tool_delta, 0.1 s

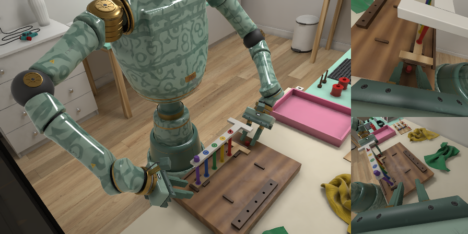R -30 635 474, 72 65 26, 34 0 -94, 30. L 214 768 787, -48 72 -50, -72 0 69, 34. Base. Camera 1588, -6 62 78, 100 9 0

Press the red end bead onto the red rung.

R500500500 L500500506500500500500 B500500500
